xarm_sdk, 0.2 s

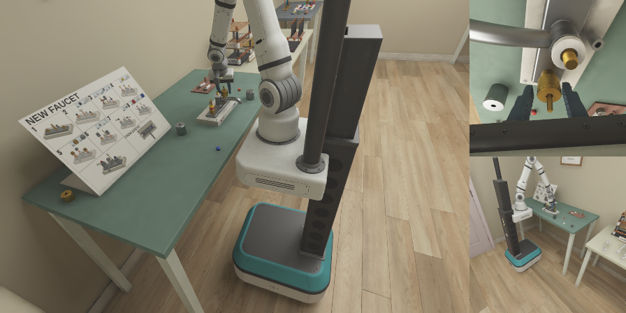R 387 -272 946, 9 -34 -94, 96 27 0, 42. Base. Camera -87 745 1457, 31 -70 -64, -93 -35 -8
arm.set_servo_cartesian([387.3, -272.0, 945.6, -179.7, 20.3, 105.6])
arm.set_gripper_position(322)
base.move(0.0, 0.0, 0.0)

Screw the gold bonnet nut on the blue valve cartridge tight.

arm.set_servo_cartesian([387.8, -273.7, 943.9, -180.0, 11.9, 106.0])
